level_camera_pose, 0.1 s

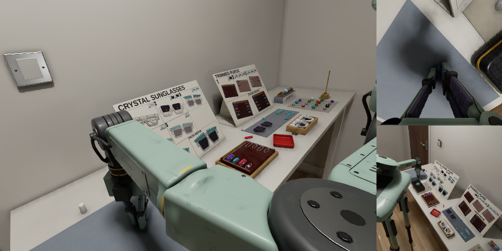R -164 383 340, 0 100 0, 100 0 -6, 10. Base. Camera 401, -4 39 92, 100 10 0
R459596335500600500600500494010 B500500500

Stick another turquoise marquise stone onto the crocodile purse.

R460586336500600500600500492008
